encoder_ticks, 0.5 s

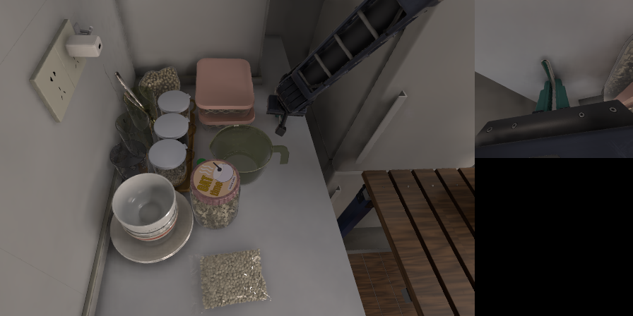R joints -68 40 -8 115 -64 28 -53, 558 468 15, 53 -6 -85, 11 99 0, 8. Camera -98 696 657, 60 -9 -80, -7 -100 6
1270,2506,1957,3351,1325,2366,1448,8

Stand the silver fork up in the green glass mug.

1288,2454,1979,3354,1374,2401,1376,0
